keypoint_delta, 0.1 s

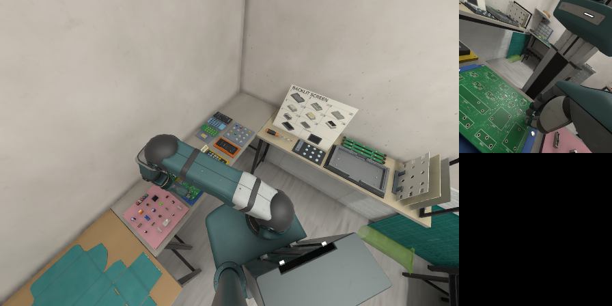R -236 839 274, 10 99 10, 84 -3 -54, 0, tips 16 38 124, 24 52 125, 6 55 126. Base. Camera 1684, 0 84 54, 100 0 0

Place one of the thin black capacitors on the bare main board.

R502501501501500497494501502t499506498i499498499m500497499 B500500500
